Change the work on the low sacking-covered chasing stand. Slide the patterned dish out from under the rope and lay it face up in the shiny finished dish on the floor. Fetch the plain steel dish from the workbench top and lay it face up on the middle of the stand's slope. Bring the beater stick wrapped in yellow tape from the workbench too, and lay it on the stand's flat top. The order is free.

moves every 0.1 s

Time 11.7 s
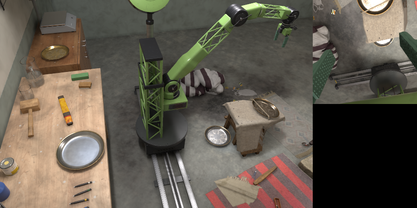C544 R751765700500600500521500402104e641691669

hold
R499506499500498500500
R498515498500496499491
R497529495501491497500
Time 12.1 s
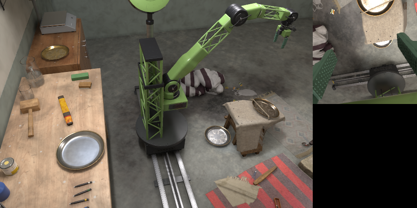C544 R751770699501600500525500403095e640691669

R494544492501486495491
R492554490500484495500
R491558490500482494492
R491560489500481494500
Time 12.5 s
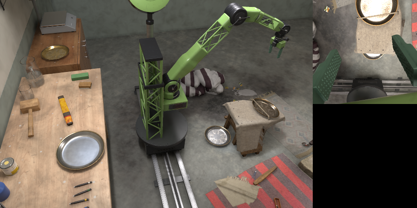C544 R747794695509600502550497413080e638689667

R490559488499481494492
R490560488499482494500
R490559488498482493493
R491559488498481493500
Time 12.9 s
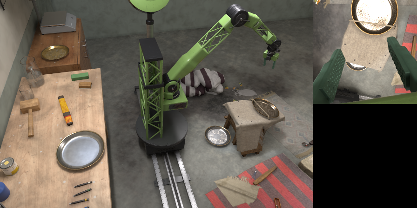C544 R743821690518598504571489431067e640690665

R490559489498481494492
R490560488497482494500
R490560489496482493492
R490560488496481493500
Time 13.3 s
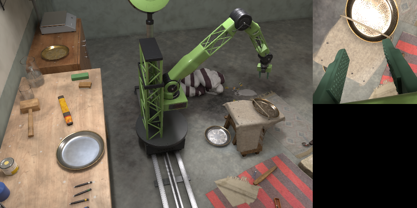C544 R739848685527596506587479455052e648697665

R490559488496481493492
R490559487495482493500
R490559487495483492491
R491553489495484493500
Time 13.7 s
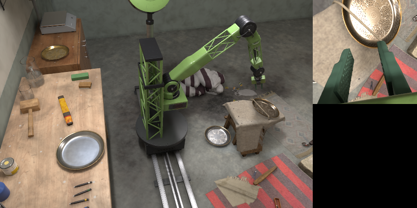C544 R734874679535593507592466482036e659710664

R492543491495487495500
R493538492496489495500
R493541491495488495493
R492549489494486494500
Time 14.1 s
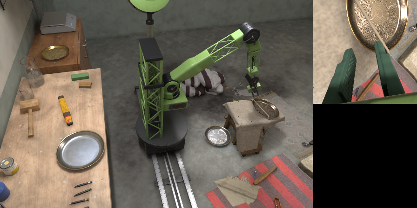C544 R731892675541591508591458503029e669723664

R494554489494486494496
R499553492495489495500
R505547497497493497500
R511541501499497498500
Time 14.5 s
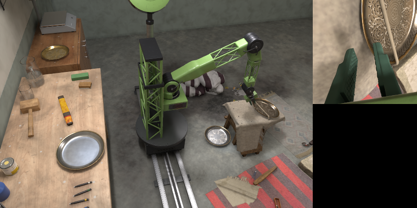C544 R732915672546589509587454518026e681743663

R513533502
R510523502
R506512501
R502505501
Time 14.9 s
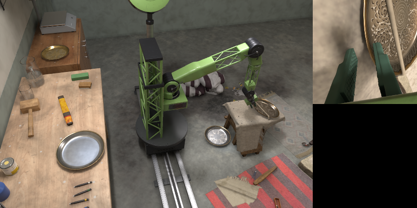C544 R736923673546588509586453518026e686754664

hold
hold
hold
R503502499500500500496
R506506499500500500491
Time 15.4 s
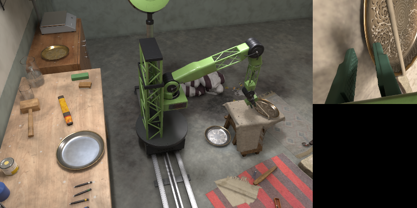C544 R736924673546588509586453518022e686754664

R509510500
R512512500500500500497
R512512500
R510511501
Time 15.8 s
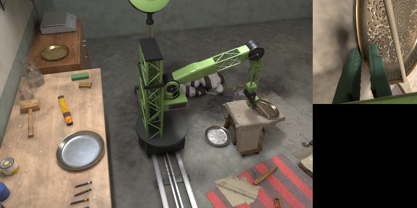C544 R741929673546588509586453518014e688760664

R506507501
R504503500500500500486
hold
R501501500
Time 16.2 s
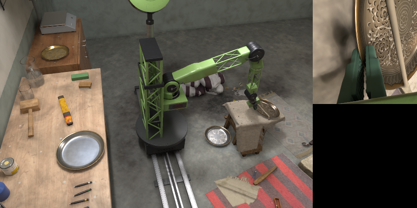C544 R743931673546588509586453519006e689762664

hold
hold
R497499499
R493498498
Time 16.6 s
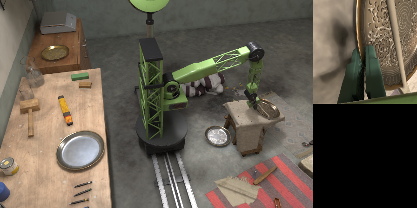C544 R743931674546588509586453520006e689762664

R487495497
R480493496
R475492495
R471490494
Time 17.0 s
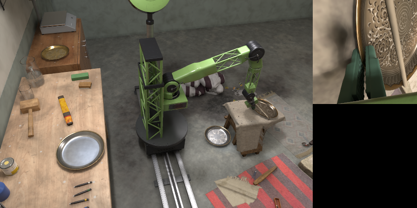C544 R736929672546588509586453520006e688759663

R468490494
R466490494
R467491493
R467491493
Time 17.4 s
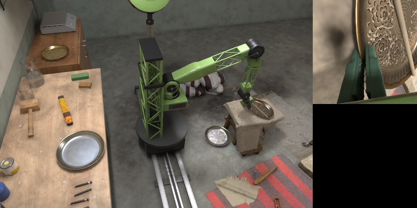C544 R724926670547588509586452520006e686755663

R467491493
R468491493
R469491493
R469491494
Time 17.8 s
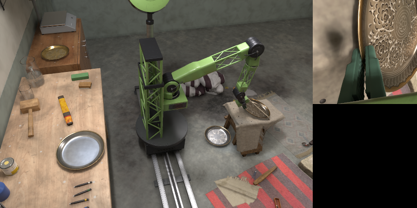C544 R712922667547588508586453518005e685751662

R469491494
R470491494
R475489495499499503500
R480485496499500506500
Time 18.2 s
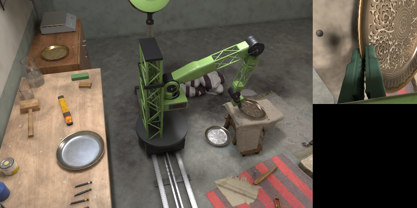C544 R700918664545589509587454518005e683747661

R489477498498500511500
R497469500497500515500
R501464501496500518500
R503464500496500519500
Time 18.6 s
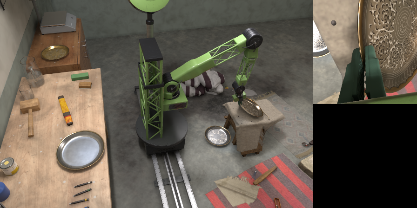C544 R697906664526596505594474520005e674730660

R504464500497500519500
R504465501497500519500
R503464501496500519500
R502462501496500519500
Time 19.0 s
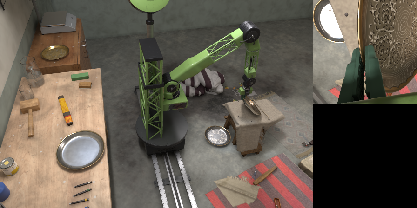C544 R698891664497600499598503520005e666717659

R502459500497500518500
R502457500498500514500
R503459500498500507500
R502468501
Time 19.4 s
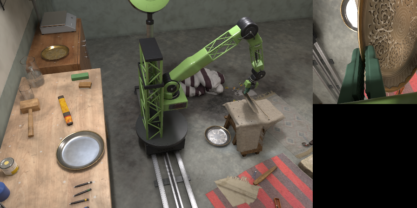C544 R698873664475597495595525520005e660710659

R501480501
R500490500
hold
hold
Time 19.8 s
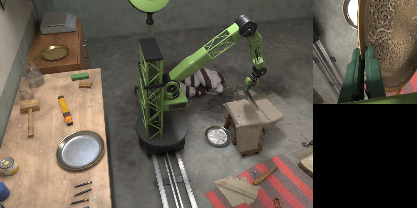C544 R698868664475597495595525520005e657706659

hold
hold
hold
B500496503
B500489509
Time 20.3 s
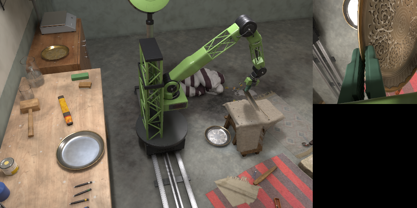C544 R699868665476597494595525520005e657706659

B500480515
B500473521
B499466526
B498460531
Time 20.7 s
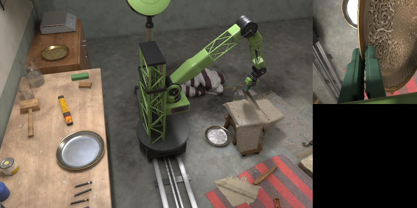C544 R699868665476597493593525527005e658706656

B497454535
B495448539
B493443543
B491439546
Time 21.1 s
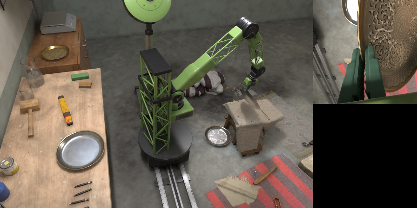C544 R697868664477597490589525538005e658706651

B488436549
B485434550
B483433551
B480434552
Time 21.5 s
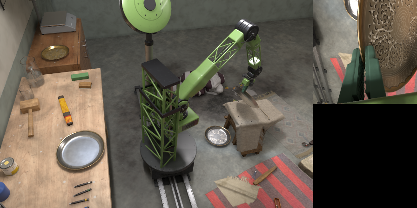C544 R691868661479597486582525552005e655706642

R501498500501500499500 B476435552
B475437550
B474440548
B472444546
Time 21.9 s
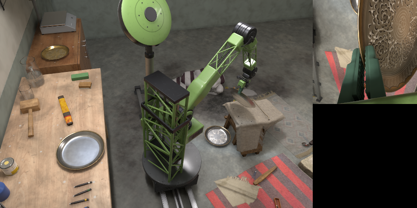C544 R680868656481597484573525564005e648706631

B472449544
B473454540
R500499501 B475460536
B477466532
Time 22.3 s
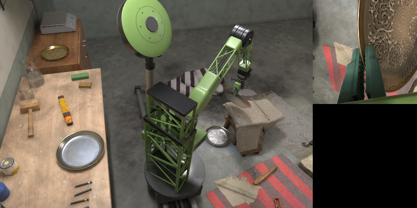C544 R670868650483597482565525572005e641706622

B480472527
B484478521
B488484515
B492491510
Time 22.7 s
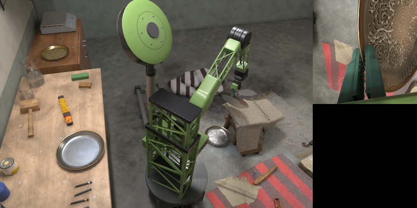C544 R664868647485597481560525576005e636706616

B496496504
hold
hold
hold
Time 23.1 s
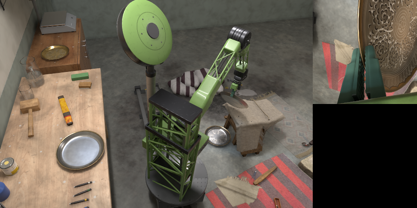C544 R664868647485597481560525576005e636706616

hold
R492498497
R481499492
R467498487
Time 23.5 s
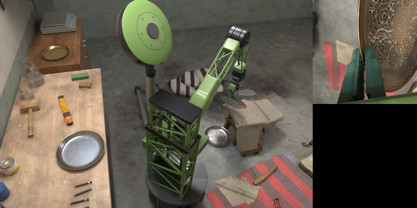C544 R658868644485597481560524576005e634705616

R455498482501500500500
R449499478
R450504477501500500500
R460515483
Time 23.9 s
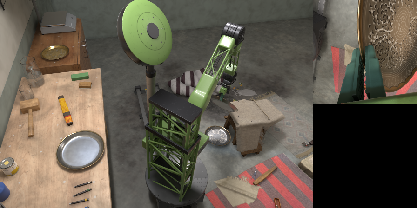C544 R636870635485597482560523577005e625699616

R474529488
R488546495
R497555499
R502560501
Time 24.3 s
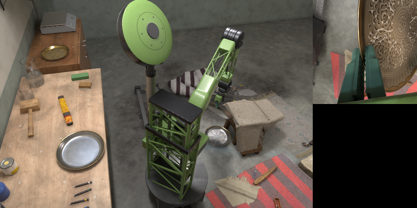C544 R632892633484597482560524576005e629713628

R503559500
R503559500
R503559500
R503559501
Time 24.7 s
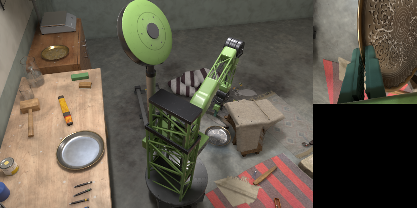C544 R633919633484597482560524576005e640738640

R503557501501499499500
R503551500
R504543500
R504529501
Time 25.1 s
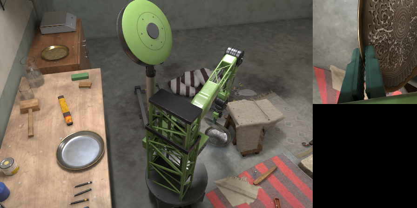C544 R634941633484597481559524577005e646762648

R503517501
R501506501
hold
hold
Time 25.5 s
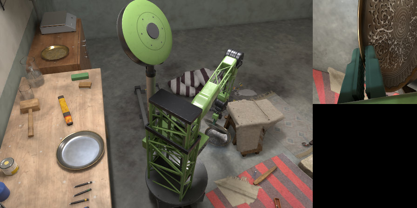C544 R635944633485597482559524577005e648767649

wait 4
R501498501
hold
hold
hold
R506500502
R512503504
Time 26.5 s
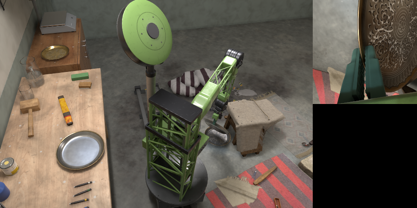C544 R636944633485597482559524577005e648767649

R519506506501499500500
R523510508502499500500
R523516507504499497500
R518522506507499493500
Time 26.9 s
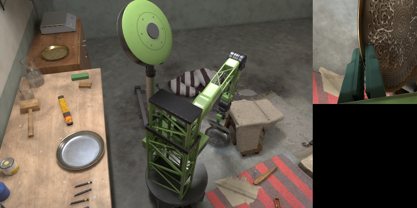C544 R645949636485598484559522578005e654772646

R508527502512499489500
R500530497515499488500
R493529493516500488500
R490528489516501489500
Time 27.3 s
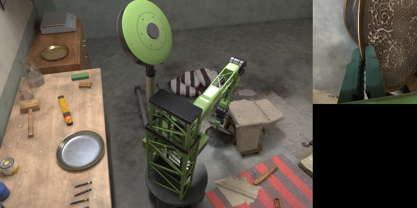C544 R646962636502600503559497580005e657785648

R488529488516500489500
R489531488517500488500
R491532488517500488500
R493532490516500488500
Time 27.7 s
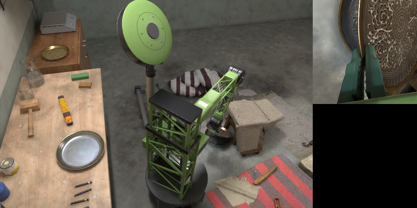C544 R642977630517595525557469576006e660810650

R494533493516500487500
R494534494516500487500
R496534495516500488500
R498529498514500489500
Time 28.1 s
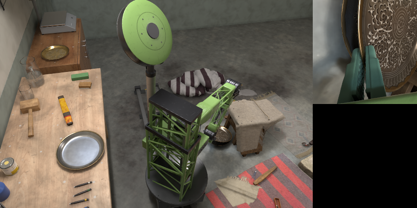C544 R640992628532583545549445567006e660843648

R499523500511500491500
R499515500508500494500
R500509500506500496500
R500504501
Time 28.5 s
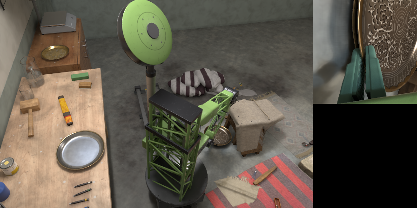C544 R639999628539575553544434560006e658859645

R500500501503500498500
hold
hold
R501499501502500499510
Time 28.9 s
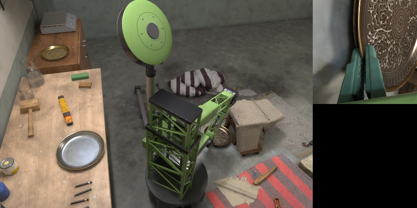C544 R639999628540574554544433559006e658860645

R501500501500500500511
hold
R499500499500500499507
R496499495
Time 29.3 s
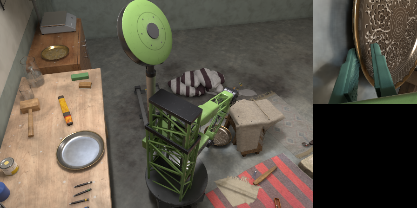C544 R640999628540574554544433560023e657860645

R494494493501500500500
R493484491
R493472490
R495458493498500501500
